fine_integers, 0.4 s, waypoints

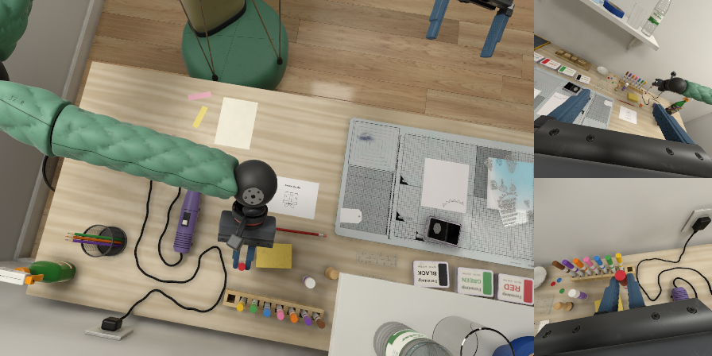R 893 -496 226, 50 -53 -69, -67 -74 8, 15. L 800 66 430, 58 -71 -39, -67 -69 28, 110. Camera 899 -433 1038, -15 11 -98, 57 82 0
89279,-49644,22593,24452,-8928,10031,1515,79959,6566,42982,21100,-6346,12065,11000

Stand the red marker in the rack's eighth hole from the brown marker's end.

93481,-56914,18999,24173,-10338,10363,14,79951,6590,42990,21083,-6341,12079,11000
